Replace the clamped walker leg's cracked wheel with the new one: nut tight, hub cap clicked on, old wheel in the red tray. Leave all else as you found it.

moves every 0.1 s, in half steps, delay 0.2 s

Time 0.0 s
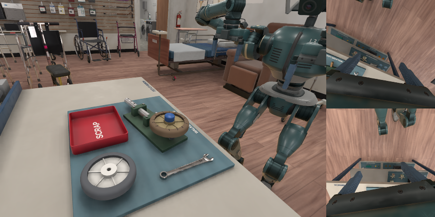C528 R574541459499600500568500426110e558499531 L604543360499600500567500426110e678500362

hold
B503499499
B509497496
B519495493
B529492489
B539489486
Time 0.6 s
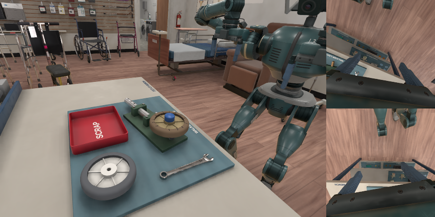C528 R571541459499600500567500426110e556499531 L601543360499600500567500425110e676500362

B546487483
B553485481
B558483478
B562482477
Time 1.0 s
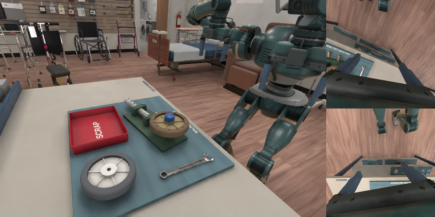C528 R555541455499600500564500423110e544499529 L580543355499600500563500423110e658500355

B565481475
B567480475
B567480475
B566480476
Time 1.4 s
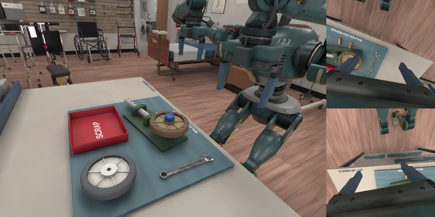C528 R528541452499600500558500419110e523499526 L546543350499600500558500418110e625500344

B563481476
B558483478
B553485480
B546487483
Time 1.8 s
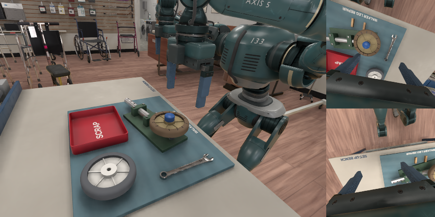C528 R500541450499600500552500415110e501499525 L511543348500600500552500414110e588500336

B539489485
B530492489
B521494492
B511497496
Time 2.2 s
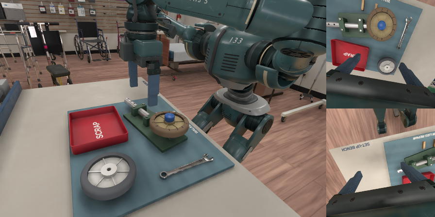C528 R481541451499600500548500412110e484499525 L487543348500600500547500412110e562500332

hold
hold
hold
hold
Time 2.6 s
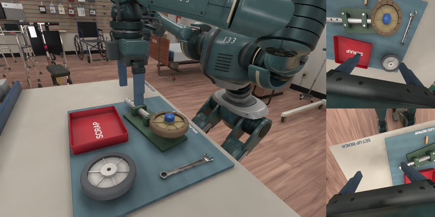C528 R477541451499600500547500412110e479499525 L482543348500600500547500411110e554500331

hold
hold
R511504471500504500460 L515506502507500513460
R522510436500508500460 L532512505516500526460
R533512409500510500460 L551518505520500533460
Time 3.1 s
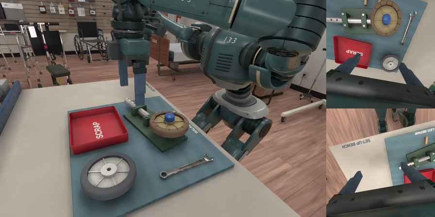C528 R477541450499600500547500412110e480499525 L482543348499600500547501411110e554500331

R535514399500510500460e482470402 L561520506520500533460
R536516395500510500460e489470395 L565522508519500532460
R538518394500510500465e495476392 L568522508520500530460
R538516394500508500500e501484392 L568522508520502530460
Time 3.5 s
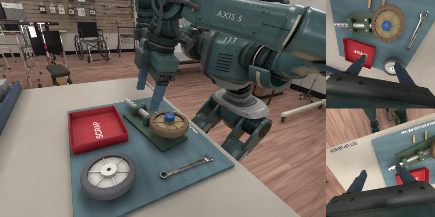C528 R484544431499600500541501409077e476494508 L493547349475596513544523413076e573507319

R536516395497508500500e507488393 L568520508519502532460
R536516395497510500500 L568518508519500532460
R536516395499510501500 L568518508519500532460
R536516395499510501500 L568520508520500530465
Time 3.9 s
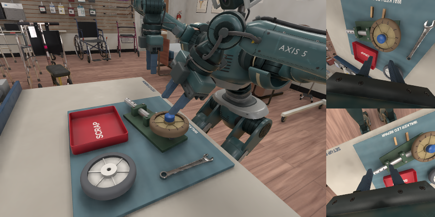C528 R492547409499600500534500406046e476490485 L507551351454585526535544418040e599517313

R536516392499510501500 L565522508520502530500
R536514395499508499500e543510400 L542528516520502530500
R536516395499508499500 L516534520517500530500
R533520398499510501500 L494532520512500519500
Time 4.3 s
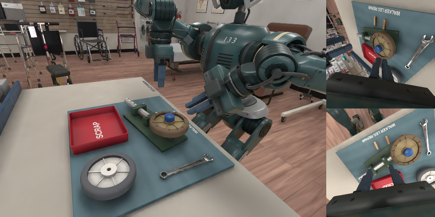C528 R500551386499600501527501404046e481491462 L521556353436567537522562425004e627527318

R532528405499510501500 L484526515
R521542434499510501500 L487514509
R508550468499508501500 L494504503
R500534489
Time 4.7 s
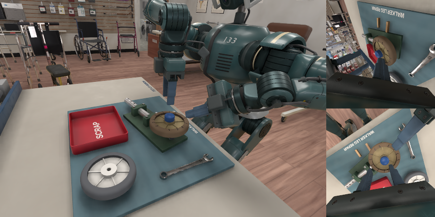C528 R507556366499600500521501402046e493496441 L520562356429557541515569429000e633529321

R499512496499502499500
hold
hold
R501518504 L496520504
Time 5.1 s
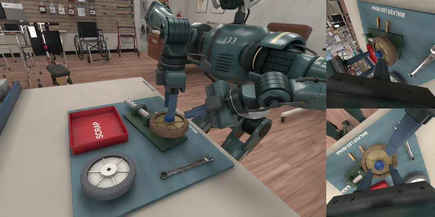C528 R508562363499600500518500402046e495501437 L520562356429557541515569429000e632529321

R503534509 L490538507
R501538507 L491538505
R501530501 L496526501
L500514500
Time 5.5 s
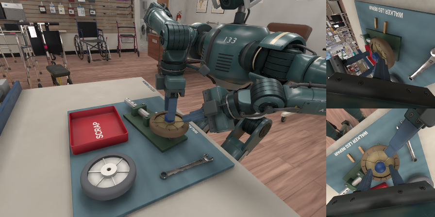C528 R508566364499600500518500402046e493502437 L518567357429557541515569429000e631529320

R500506500
hold
R500500500500500500460
R500500500500500500460
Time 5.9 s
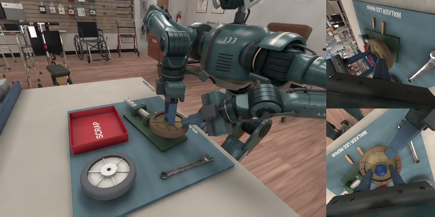C528 R508569364499600500518500402046e493504437 L518569357429557541514569429000e630529320

R500500500500500500460
R499500499500500500463
hold
hold
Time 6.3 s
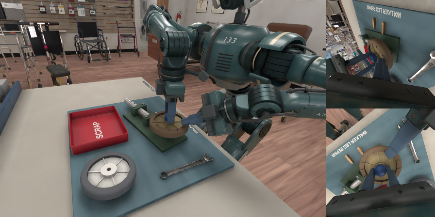C528 R508569364499600500518500402031e493504437 L518569357429557541514569429000e630529320

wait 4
R500490500
R500478500
R500470500
R500468500
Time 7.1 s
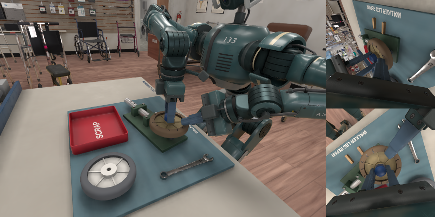C528 R508569364499600500518500402031e493504437 L518569357429557541514569429000e630529320

R500478500
hold
hold
hold
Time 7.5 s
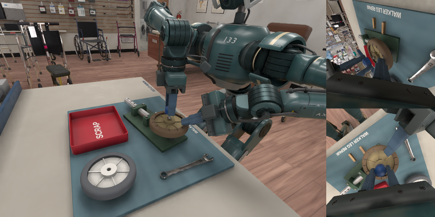C528 R509563364499600500518500402031e493501438 L518569357429557541514569429000e630529320

R475500518 L501500499
R451500538500502500500e470484539 L501494499499500499500
R430500554500514500500e458484555 L504488496493500490500
R423502561500528500500e455488561 L507484496488500481522
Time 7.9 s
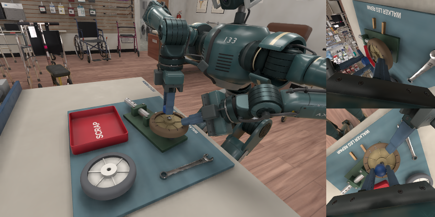C528 R505563366499600500517500402031e492501439 L518569357429557541515569429000e630529320

R417508564501536499500 L506486492485500475500
R417510564500536500500 L505490487484500474500
R419516562501536501500 L505496482484500474500
R419518562501536501500 L504498477485500475500
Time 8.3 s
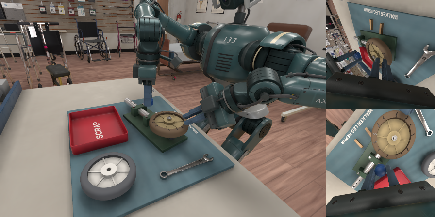C528 R491563378500600500501500400031e483498452 L519566356436567537522562425008e627528318

R420522564500534500500 L501502472485500475500
R420524564500534500500 L500504467485500475500
R419524562500536500500e480506552 L498504466485500475500e457480489
R420522561501536501500 L500502465487500474500
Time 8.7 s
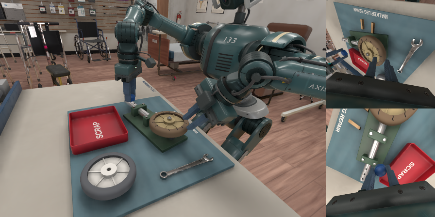C528 R472567392499600499472499404031e476499465 L520566351452583527533546418022e619526315

R419520562501536501500 L500502462484500474500
R421524562500534500500 L500502462484500474500
R427532557500534500500 L501502463485498475500
R439544549500536500500 L501502466485500475500
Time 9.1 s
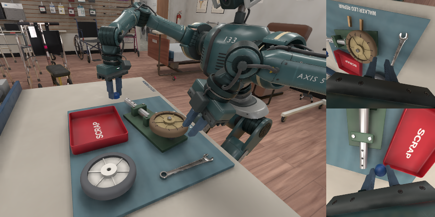C528 R454572405499600500448500415031e472501476 L520566343468593518541531414022e610523313

R462560530501536501500 L502502470485500475500
R483568514501532501500e494524497 L501500475485500475500
R499554501500520500500e496520490 L505500479484500474500
R501532499500508500516e497514494 L505502485485500475500
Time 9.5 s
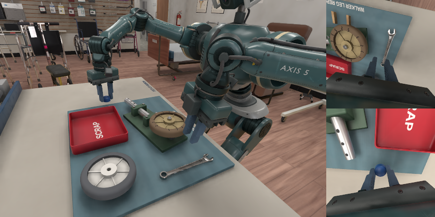C528 R444583414499600500428500431031e469507482 L520566336486599508545514412022e601520312

R500516500e499508499 L503500492
L500500497496500496500
hold
hold
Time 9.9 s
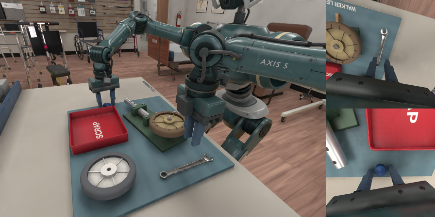C528 R443589414499600500423500436047e468510480 L521567334499600500546501411022e593517313

hold
R500466500 L500522503
R504436499 L501546504
R524424497 L503568506e503514497
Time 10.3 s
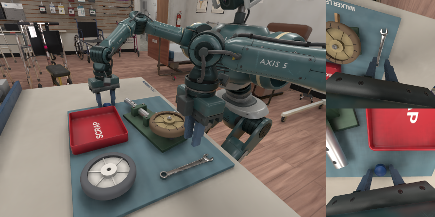C528 R443589414499600501423500436047e468510480 L521567334499600500546500411022e593517313

R550436495 L500578503
R578464493e515458510 L500574500
R597492489e513468505 L500564500
R592506490e510478499 L500544500
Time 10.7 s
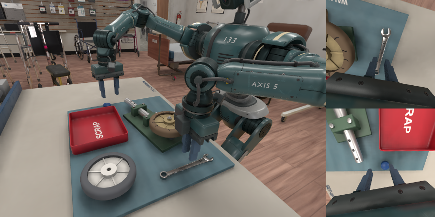C528 R450574413499600500423499436047e470502483 L521581335500600500546500411022e593520312

R571506491499500499500e507484496 L500528500
R540504496 L500514500
hold
hold
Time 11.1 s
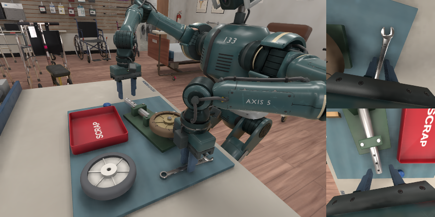C528 R468575412499600500424499436047e473497483 L521590334500600500546500411022e592524312

hold
L500498500501498501478
hold
L500500500500500500500
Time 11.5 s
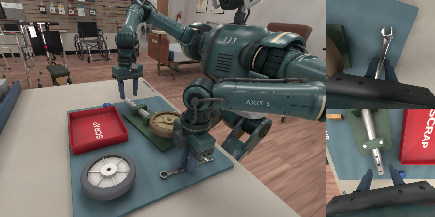C528 R468575411499600500424499436047e473497483 L521590334500600500546500411022e592524312

hold
hold
L500500500
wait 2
R503524503500502500500 L500472500
R505546506 L500442500
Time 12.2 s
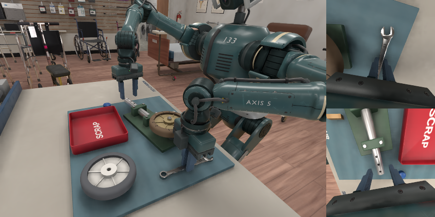C528 R468575411499600500423500436047e473497483 L521590334499600500546500411012e592524312

R505552506500502500500 L500416500
R501538501500502500460 L500408500
R500522500500500500460 L496410501e496468504
R500506500500500500460 L486426508e481464506
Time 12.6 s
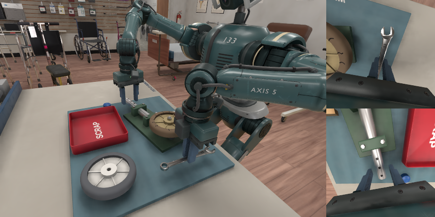C528 R469582412500600500423500437047e471500482 L521580335499600500546500411012e593521312

R500500500500500500464 L461454520499502499500e453472508
L437484535500504500500e427480513
L419500543500504500500
L414502545500504500500
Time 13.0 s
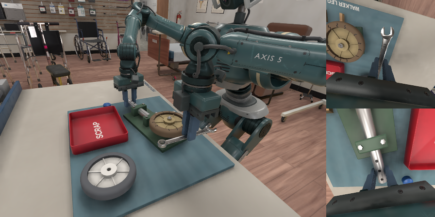C528 R469585412500600500422500437025e471501481 L517564336499600500546500411012e589515314

L411502548500506500500
L413504548
L428504540501504501500
L445502529500504503500
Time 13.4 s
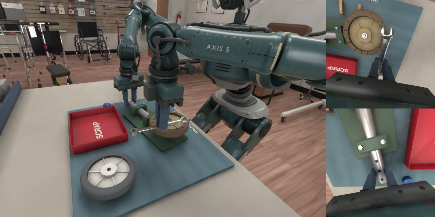C528 R469585412500600500423500437025e471501481 L500564346500600500543500410012e569512319

L471500516
hold
L500500500
hold
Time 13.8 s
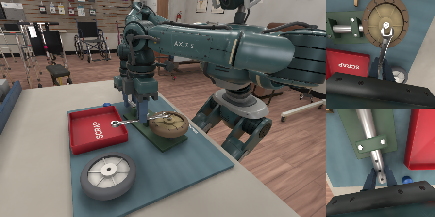C528 R469585412500600500423500437025e471501481 L488565352499600500541500409012e557512324

L499502499
L497510497
L497518497
L499522499
L499520499
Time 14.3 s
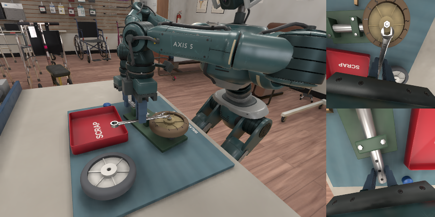C528 R469585412500600500423500437025e471501481 L487566352499600500541500409012e557513324

L500514500
hold
hold
hold
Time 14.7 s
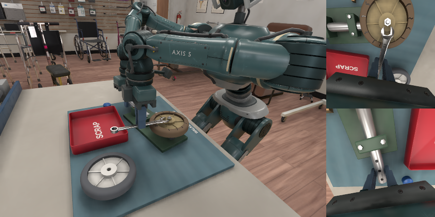C528 R469585412500600500423500437025e471501481 L487570352499600500541500409012e557515324

L501498501
L504498504e503492500
L510498507
L512498510
L514500512501500499500
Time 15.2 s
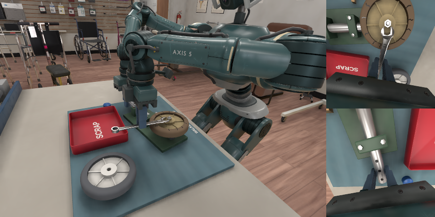C528 R469585412500600500423500437025e471501481 L488570352499600500541500409012e557514324

L512500510
L508500506
hold
hold
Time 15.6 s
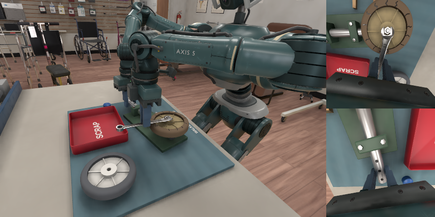C528 R469585412500600500423500437025e471501481 L490570355500600500541500409012e559514323

L506500492500486500500
L509500483500472500500
L513500479500464500500
L516500474499456499500
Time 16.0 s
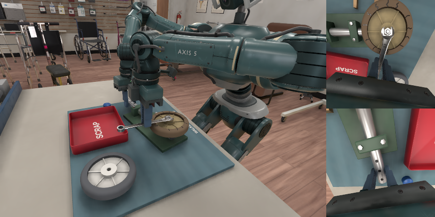C528 R469585412500600500423500436025e471501481 L491570354499600501545501411012e559514323

L519500471497454497500
L521500472497454497500
L522500474497454497500e524490491
R503500506 L523500475497454497500
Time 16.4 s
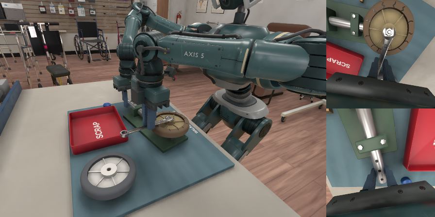C528 R469585412500600500423500436025e471501481 L493570351499600501564502423013e563514321

L523500481499458499500
L522500485499460499500
L522500488499462499500
L519498491500466500500
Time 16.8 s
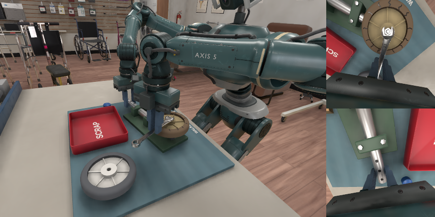C528 R469585412500600500423500436025e471501481 L498570346499600501584501445012e567513319

L512498495500480500500
hold
L499500501
hold
